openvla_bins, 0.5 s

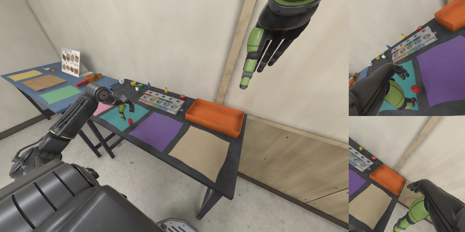R 177 -102 283, 0 75 66, 50 -57 65, 96, tips 15 -12 123, 21 106 124, 4 106 125, -13 107 122, -28 104 102. L -266 -11 667, 0 76 65, -27 63 -73, 60, tips 15 -9 124, 24 -84 126, 6 -84 126, -10 -40 66, -21 -39 60. Base. Head 30 41. Camera 1401, 0 -75 -66

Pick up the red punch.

128 128 128 128 128 128 255 128 128 128 128 128 128 128 128 128 128 128 128 128 128 128 124 150 155 128 128 128 99 128 121 127 128 133 128 128 134 127 128 128 128 128 128 128 128 128 128 128 128
